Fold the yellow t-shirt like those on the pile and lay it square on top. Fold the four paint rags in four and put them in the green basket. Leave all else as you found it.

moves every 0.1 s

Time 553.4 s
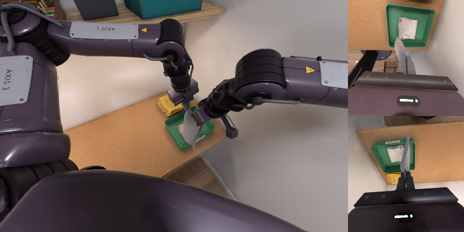C553 R530599322482594530414500449002e610524275 L521599338523597501584479550003e432522322

hold
hold
hold
hold
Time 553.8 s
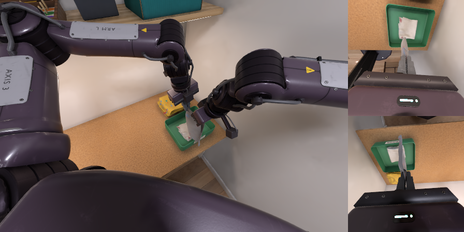C553 R530599322482594530414500449002e610524275 L521599338523597502584479550003e432522323

hold
hold
hold
hold
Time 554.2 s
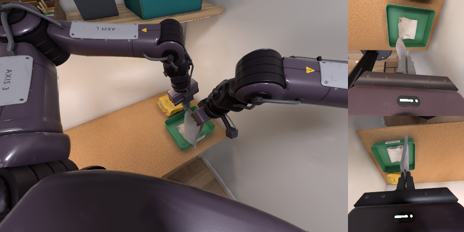C553 R530599322482594530414500449002e610524275 L521599338523597502584479550003e432522323

hold
hold
hold
hold
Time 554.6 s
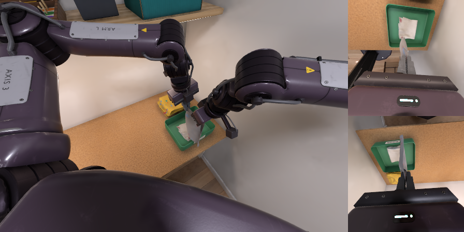C553 R530599322482594530414500449002e610524275 L521599338523597502584479550003e432522323

hold
hold
hold
hold
